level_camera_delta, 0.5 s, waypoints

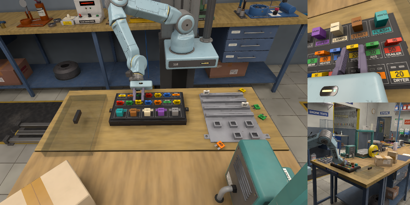R -110 564 670, -2 47 -88, -100 -1 2, 26. Base. Camera 1485, -3 66 75, 100 5 0

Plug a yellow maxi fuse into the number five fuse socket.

R500511500502500500490 B500500500
